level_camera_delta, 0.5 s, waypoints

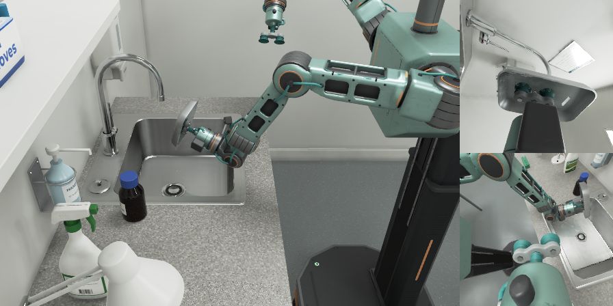R 132 482 1278, -10 71 -70, -99 -2 12, 40. L -146 687 1125, -88 -37 29, 24 -88 -40, 0. Camera 861, 0 58 82, 100 -1 0

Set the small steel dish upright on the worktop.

R500500500 L507509487495500483500
